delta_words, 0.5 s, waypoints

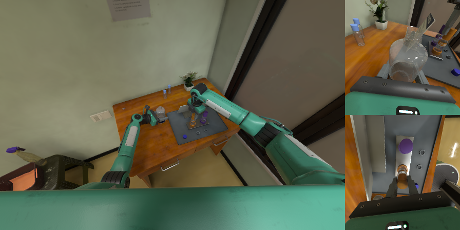R 141 658 508, 1 100 -1, 55 -1 -84, 27. L -65 728 568, 78 36 51, 54 0 -84, 59. Base. Head -1 52. Camera 776, 0 79 62, 100 0 0

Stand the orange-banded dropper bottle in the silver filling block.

R right 1 down 8 tipaway 0 close 6 L right 0 close 6 B500500500
